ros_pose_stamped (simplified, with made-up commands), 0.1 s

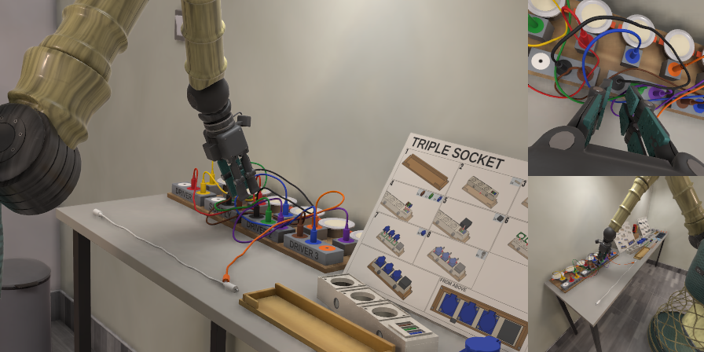R 783 -277 950, 33 -24 -91, -58 -82 0, 24. Camera -927 -932 1422, 92 32 -24, 34 -94 4
pose: {position: {x: 0.7834, y: -0.2775, z: 0.9498}, orientation: {x: 0.932, y: -0.297, z: 0.198, w: 0.064}}
gripper: {position: 0.0239}

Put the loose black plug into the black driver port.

pose: {position: {x: 0.7736, y: -0.2702, z: 0.9975}, orientation: {x: 0.932, y: -0.296, z: 0.197, w: 0.064}}
